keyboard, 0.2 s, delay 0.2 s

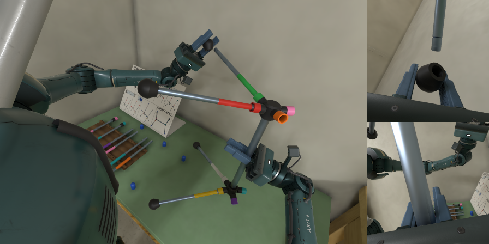R 166 349 351, -86 -27 42, 44 -1 90, 18. L 102 121 606, 65 -75 -10, 67 50 55, 34. Base. Camera 677, 5 61 79, 100 -8 0

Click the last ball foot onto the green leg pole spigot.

R> x18 L> d3 f6 s8 x14
